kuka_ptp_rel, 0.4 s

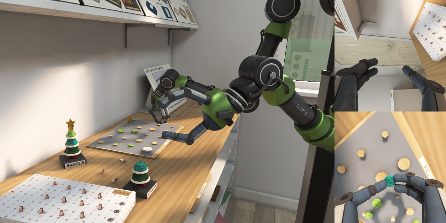R joints 16 8 98 -21 -72 -147, 541 -391 851, 0 0 -100, -67 75 0, 12, tips 0 -15 129, 12 15 131, -12 14 130. L joints 15 -16 144 0 -85 0, 507 336 1093, 96 26 -13, -13 -3 -99, 53, tips 0 35 145, 12 -35 146, -12 -35 146. Torso joints 641. Base. Camera 512 907 1265, -1 -96 -26, -100 0 4

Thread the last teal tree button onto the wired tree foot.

R: PTP_REL {A1 -12.79, A2 0.79, A3 2.17, A4 -6.90, A5 -8.91, A6 11.55}
R: GRIP(0.0)
L: GRIP(53.3)
